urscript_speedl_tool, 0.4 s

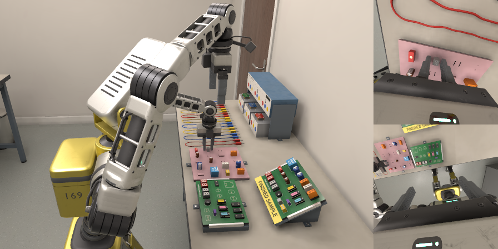R 89 317 822, 0 100 0, 12 0 -99, 110. L 111 774 1260, 0 100 0, 100 0 8, 25. Base. Camera 793, 0 46 89, 100 -1 0

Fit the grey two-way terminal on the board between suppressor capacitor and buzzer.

speedl(in_tool([0.000, 0.000, 0.000, 0.00, 0.00, 0.00]), a=5) # right
rq_move(0) # right
speedl(in_tool([0.001, 0.000, 0.002, 0.00, 0.00, 0.00]), a=5) # left
rq_move(255) # left
set_base([0.000, 0.000, 0.000])
